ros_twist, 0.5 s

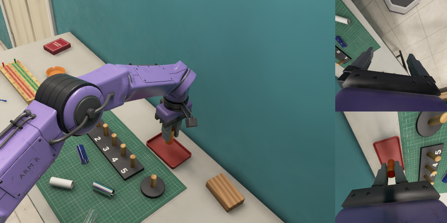R 571 -560 881, 0 0 -100, -68 73 0, 22. L 447 -46 984, 0 0 -100, 0 100 0, 94. Camera -66 -538 1575, 73 -1 -69, 8 -99 9

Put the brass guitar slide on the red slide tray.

right_twist: {linear: {x: 0.001, y: -0.001, z: -0.008}, angular: {x: 0.00, y: 0.00, z: 0.00}}
right_gripper: {position: 0.001}
left_twist: {linear: {x: 0.000, y: 0.000, z: 0.000}, angular: {x: 0.00, y: 0.00, z: 0.00}}
left_gripper: {position: 0.094}
